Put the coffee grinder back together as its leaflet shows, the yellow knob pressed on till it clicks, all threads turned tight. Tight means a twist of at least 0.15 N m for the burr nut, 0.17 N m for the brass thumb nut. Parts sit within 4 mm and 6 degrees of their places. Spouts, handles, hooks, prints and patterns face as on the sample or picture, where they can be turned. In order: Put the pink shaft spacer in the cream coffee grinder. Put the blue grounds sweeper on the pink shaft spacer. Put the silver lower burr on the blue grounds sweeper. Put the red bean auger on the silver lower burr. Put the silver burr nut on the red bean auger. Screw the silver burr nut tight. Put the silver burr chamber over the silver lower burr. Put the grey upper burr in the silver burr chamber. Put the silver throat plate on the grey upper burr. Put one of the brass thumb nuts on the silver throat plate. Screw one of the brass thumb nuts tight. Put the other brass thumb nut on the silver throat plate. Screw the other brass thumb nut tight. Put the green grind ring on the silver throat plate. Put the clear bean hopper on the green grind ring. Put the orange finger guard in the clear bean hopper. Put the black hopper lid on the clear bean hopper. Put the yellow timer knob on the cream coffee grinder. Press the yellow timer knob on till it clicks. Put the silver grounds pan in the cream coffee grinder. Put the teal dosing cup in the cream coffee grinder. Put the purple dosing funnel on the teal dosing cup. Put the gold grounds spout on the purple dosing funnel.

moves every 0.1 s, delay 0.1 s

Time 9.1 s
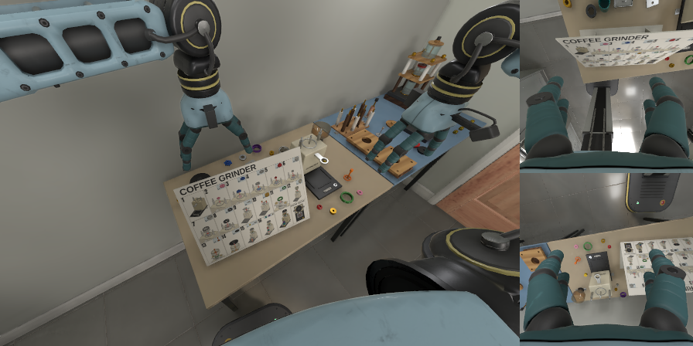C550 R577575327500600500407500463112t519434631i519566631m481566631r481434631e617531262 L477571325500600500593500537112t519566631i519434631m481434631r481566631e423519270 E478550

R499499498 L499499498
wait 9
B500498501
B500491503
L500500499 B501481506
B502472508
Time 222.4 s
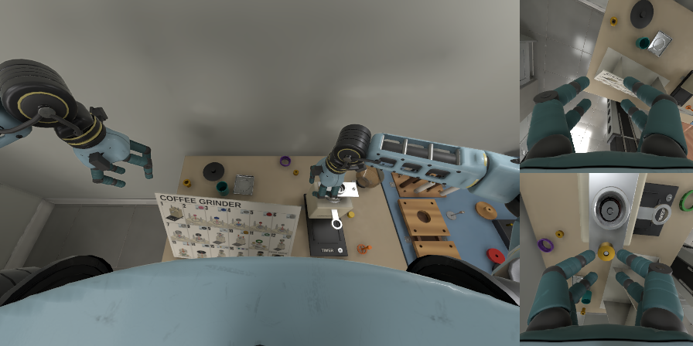C562 R547641313495600499520500402028t518478631i519522631m481522631r481479631e614568275 L425600304500600500594500535045t519530631i519470631m481469631r481530631e373548249 E500562

R508499491498422502500
R510499493495423503500e500492504
R511498496491423503500e496492510
R511498499488423503500
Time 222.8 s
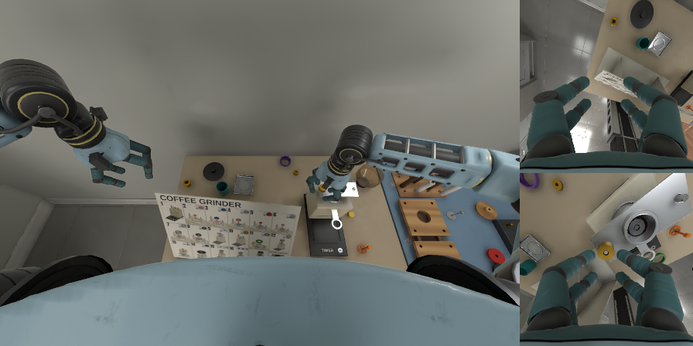C562 R549641310496600493585500448028t518478631i519522631m481522631r481479631e614566275 L425600304500600500594500535045t519530631i519470631m481469631r481530631e373548249 E500562

R510497501485424500500
R509497503484424497500
R507496505482425493500
R505496506481426488500
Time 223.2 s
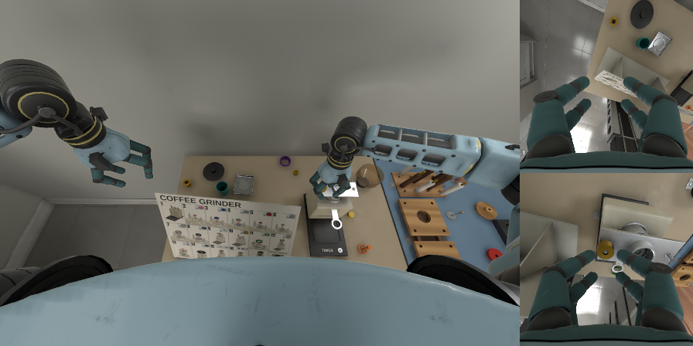C562 R553640310507598480597499526028t518478631i519522631m481522631r481479631e610565281 L425600304500600500594500535045t519530631i519470631m481469631r481530631e372548249 E500562

R503497507485426486500
R502497507490425487500e471493527
R501498507495424491500
R501499506498424494500
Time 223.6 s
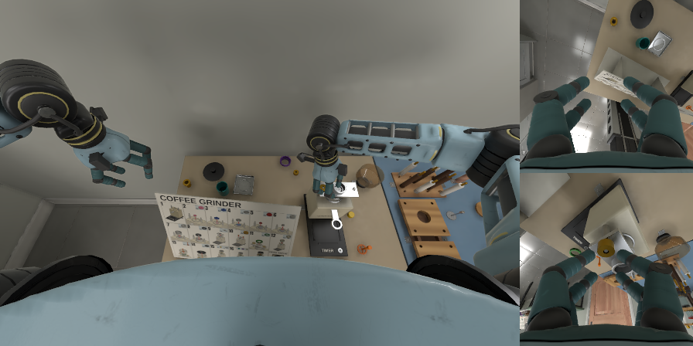C562 R555639312536591481549499587028t518478631i519522631m481522631r481479631e601565291 L425600304500600500594500535045t519530631i519470631m481469631r481530631e373548248 E500562

R501501505500427498500
R500503504500432500500
R499505503500449501500
R499506501499468501500
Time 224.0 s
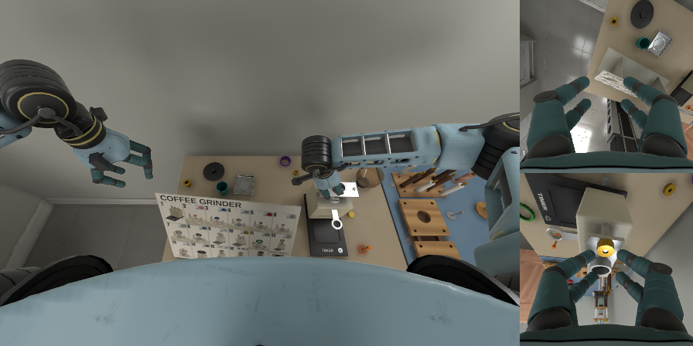C562 R555640315543589513473500596028t518478631i519522631m481522631r481479631e600561292 L425600304500600500594500535045t519530631i519470631m481469631r481530631e373548249 E500562

R500505500499484501500
hold
R500501499
hold
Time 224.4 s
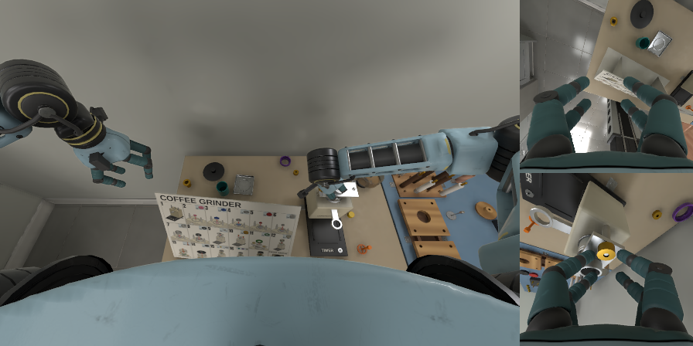C562 R555641316537590523447500585028t518478631i519522631m481522631r481479631e603560291 L425600304500600500594500535045t519530631i519470631m481469631r481530631e373548249 E500562

hold
Rt500506500i500495500m500494500r500505500
Rt500510500i500490500m500490500
Rt500505500i500496500m500495500r500505500
Rt500499500i500501500m500495500r500505500
